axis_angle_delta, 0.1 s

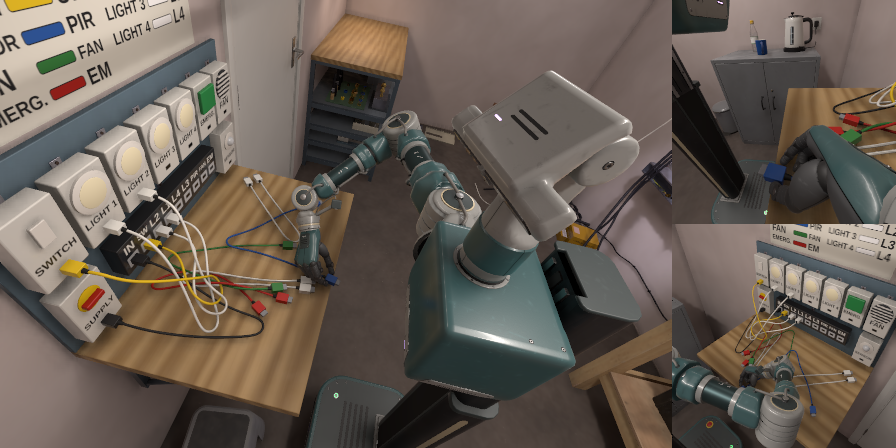R 265 -203 17, -61 14 -78, 20 98 1, 15, tips 16 26 124, 15 68 125, 6 43 74, -10 40 66, -21 39 60. Base. Camera 253 312 738, 3 -71 -71, -97 -19 15

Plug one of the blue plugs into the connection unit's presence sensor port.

position: 0.0 0.0 0.0; gripper: 1.4; thumb: -0.1 0.2 0.0; index: 0.0 -0.2 0.0; middle: 0.0 0.0 0.0; ring: 0.0 0.0 0.0; little: 0.0 0.0 0.0
base: 0.0 0.0 0.0
